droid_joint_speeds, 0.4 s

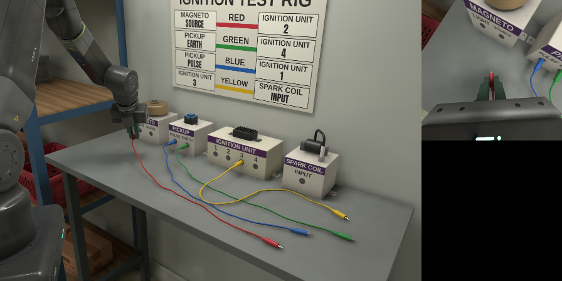R joints -61 42 92 12 23 -22, 367 468 79, 12 39 -91, 96 -29 1, 10. Torso joints 469. Camera 312 -665 496, 26 89 -37, 96 -27 2

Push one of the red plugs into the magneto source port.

[-0.20, 0.28, -0.18, -1.32, -0.03, 2.35, 1.00, 0.000]
